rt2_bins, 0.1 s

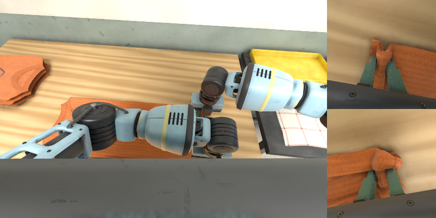R 466 -160 17, 0 -1 -100, -10 -99 1, 22. L 291 -143 17, 1 0 -100, 12 99 0, 21. Base. Head 0 57. Camera 143 0 572, 54 0 -84, 0 -100 0

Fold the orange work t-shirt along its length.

0 128 129 128 128 128 128 214 128 129 128 129 128 128 214 128 128 128 128 128
